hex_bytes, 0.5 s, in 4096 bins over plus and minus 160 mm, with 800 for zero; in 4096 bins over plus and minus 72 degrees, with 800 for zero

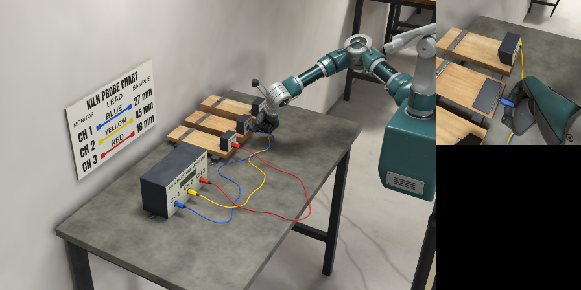R 125 1064 1747, -59 80 -11, 43 43 79, 2, tips 17 34 106, 18 57 108, 7 44 64, -10 43 58, -22 41 52. Base. Camera 1957, 0 54 84, 100 1 0

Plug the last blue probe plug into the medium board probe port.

8877CA842800800800FF681988C79A8267837898008067ED8037FF7F38008008007FD7FF7FF
